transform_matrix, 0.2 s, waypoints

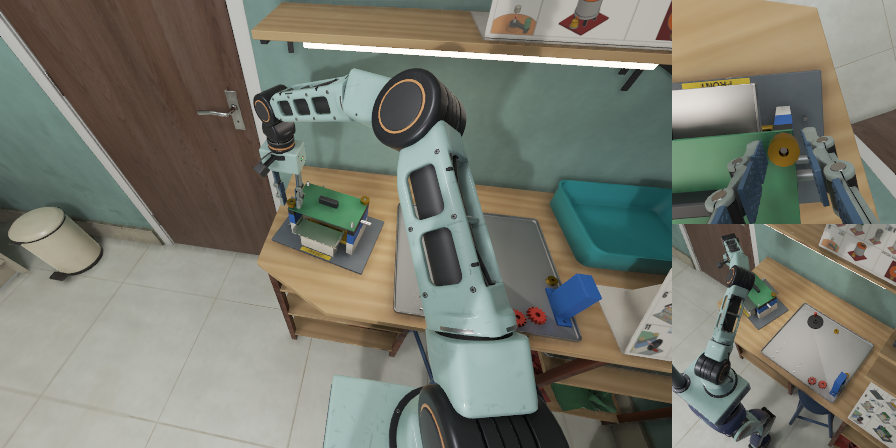R 544 354 162, 0 0 -100, 10 99 0, 36. Base. Camera -4 146 738, 63 9 -77, 14 -99 0
matrix: -0.995 0.103 0.002 0.544 0.103 0.995 0.002 0.354 -0.002 0.002 -1.000 0.162; gripper: 0.036
base: 0.000 0.000 0.000

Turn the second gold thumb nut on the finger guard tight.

matrix: -0.933 -0.360 0.001 0.544 -0.360 0.933 0.003 0.354 -0.002 0.002 -1.000 0.162; gripper: 0.037
